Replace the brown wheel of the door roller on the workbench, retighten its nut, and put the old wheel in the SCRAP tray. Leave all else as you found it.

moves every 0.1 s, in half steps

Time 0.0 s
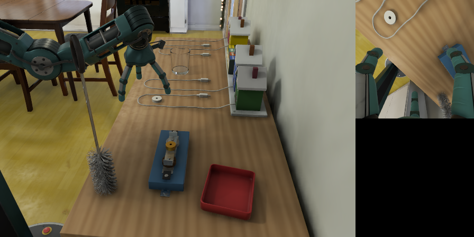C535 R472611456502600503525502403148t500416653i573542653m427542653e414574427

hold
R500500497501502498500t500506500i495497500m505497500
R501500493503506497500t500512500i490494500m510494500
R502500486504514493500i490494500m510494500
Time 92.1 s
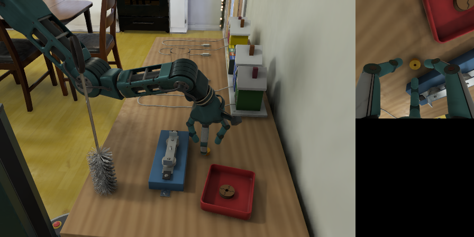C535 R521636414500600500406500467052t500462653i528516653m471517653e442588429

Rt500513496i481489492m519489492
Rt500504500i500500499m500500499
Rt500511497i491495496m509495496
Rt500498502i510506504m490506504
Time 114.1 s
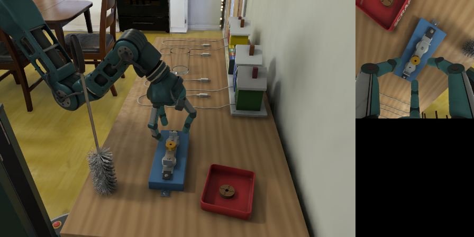C535 R495615407509600496401509512070t500455652i537521653m463521653e426600430

R487470502485494471500t500491500
R487472502485492469500
R487472502485492466500
R489472504485492466500
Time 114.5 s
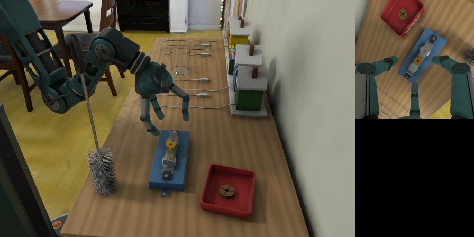C535 R493609407532594486406533504084t500449652i543525653m457525652e415605434

R489474504485492466500
R489474504485492466500
R489474504483492467500
R490476502485492469500
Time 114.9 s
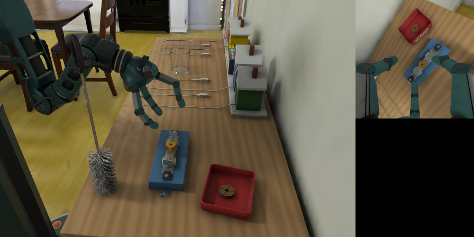C535 R492603408555581478417555493084t500449652i544525653m456525652e402609439

R490478502488494471500
R493484502490496478500
R496490502493498486500
hold
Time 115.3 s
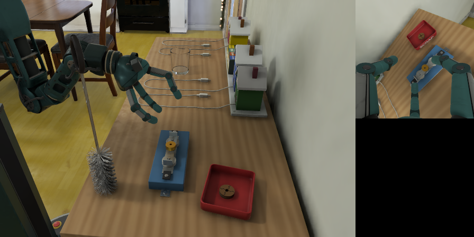C535 R490599408566571475425565488084t500449652i544525653m456525652e393611443

hold
R501500498
hold
hold
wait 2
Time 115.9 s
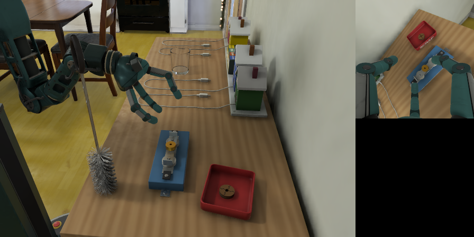C535 R491599408566571475425565488084t500449652i544525653m456525652e393611443

hold
R502502501
hold
hold
hold
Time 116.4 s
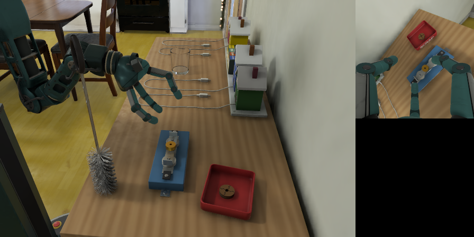C535 R491600408566571475425565488084t500449652i544525653m456525652e393611443

hold
hold
hold
hold
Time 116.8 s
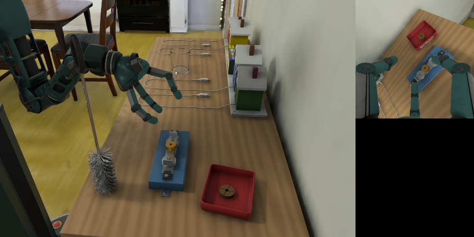C535 R491600408566571475425565488084t500449652i544525653m456525652e393611443

hold
hold
hold
hold
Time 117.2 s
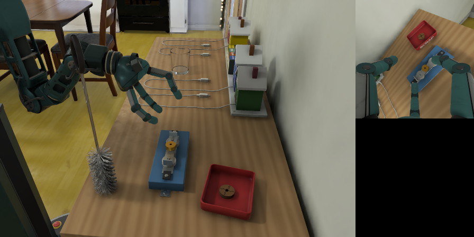C535 R491600408566571475425565488084t500449652i544525653m456525652e393611443

done
